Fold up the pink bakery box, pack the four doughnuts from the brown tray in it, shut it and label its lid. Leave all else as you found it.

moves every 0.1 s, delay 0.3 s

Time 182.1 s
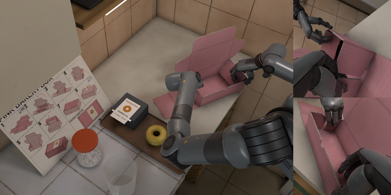C551 R612759484510600501413508549037t517520624i526574624m506574625r487540567e696715415 L552763479491584554404507474000t515459622i524445624m506447623r486457557e527705364

R503504504493501512500
R502505503495501510500
R501508503497501506500m500499500
R499510502
R498510502
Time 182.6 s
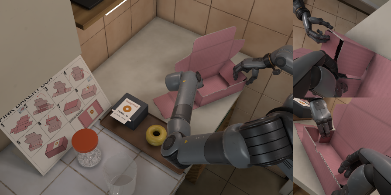C551 R613758485481598490414488550040t517519624i526575624m506576625r487540567e701713411 L552763479491584554404507474000t515459622i524445624m506447624r486457557e527705364

R498509502
R499509501m500499500
hold
hold
R499511501t500501500m500498500
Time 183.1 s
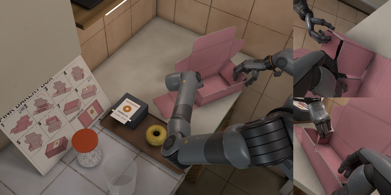C551 R613760485476597490415484551040t517518624i526575624m506575625r487540567e701713410 L552763478491584554404506474000t515459622i524445624m506447624r486457557e527705364

R499512501i500498500m500499500
Rt501509499i500497500m500496499r500500499
R499512501t501517497i499493499m500493498r500500497
Rt502523494i499491498m500489497
Rt501519494i499492498r500500497
Rt501513496i500496499m500493498r500500497
